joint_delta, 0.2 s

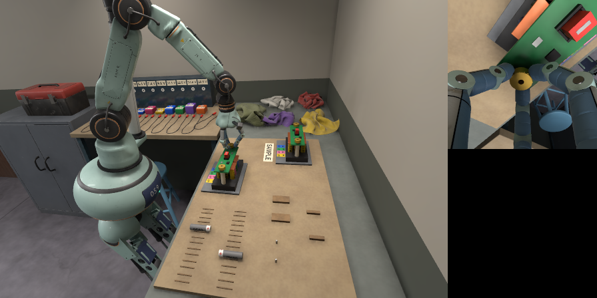R joints -19 15 120 -4 38 -167, 374 136 972, 1 1 -100, -99 -16 -1, 19, tips 0 -19 146, 14 8 146, -15 9 146. Torso joints 288. Base. Camera 570 -714 1455, -22 84 -50, 97 20 -9

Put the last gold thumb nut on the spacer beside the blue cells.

R499500500498500627485t500506497i493496497m509494496 B500500500
